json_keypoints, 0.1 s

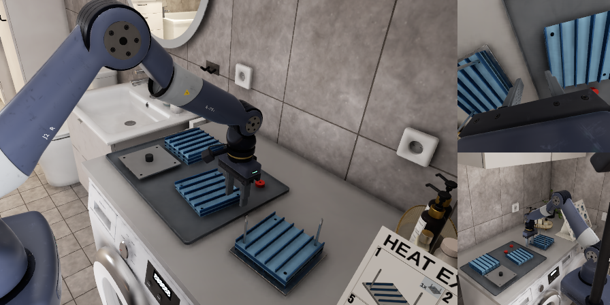R 608 47 72, -1 0 -100, -19 98 0, 48. Base. Camera 239 -547 618, 42 75 -51, 88 -47 5
{"arm": {"points": [608.8, 47.5, 191.7, 614.1, 13.7, 71.8, 601.4, 80.3, 71.7]}, "base": [0.0, 0.0, 0.000]}

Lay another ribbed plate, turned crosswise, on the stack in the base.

{"arm": {"points": [597.6, 99.9, 188.8, 601.3, 65.9, 68.9, 591.6, 132.9, 68.7]}}
